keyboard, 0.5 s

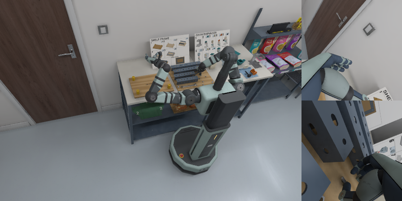R 547 1235 1388, 37 93 7, -19 0 98, 12, tips 14 22 90, 14 57 92, 5 36 62, -8 34 55. L 48 900 1233, 11 5 99, 94 -34 -9, 81, tips 13 10 103, 18 -89 104, 3 -89 105, -11 -90 102. Base. Camera 2081, 3 77 64, 100 -4 0

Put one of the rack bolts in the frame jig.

R> d5 f16 w1 l1 x1
